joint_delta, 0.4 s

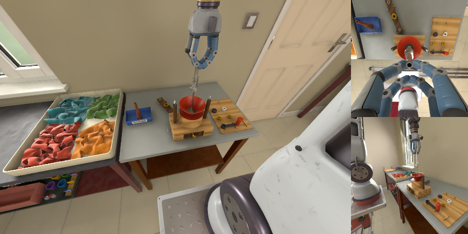R joints 0 1 105 0 74 88, 713 -2 398, 0 0 -100, 4 -100 0, 8, tips 19 -12 147, 18 12 147, -18 6 145, -18 -5 145. Torso joints 372. Camera 304 174 583, 67 -14 -73, -21 -98 0

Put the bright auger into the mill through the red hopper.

R499501518500482506492t500517492i501476488m500481489r500519489
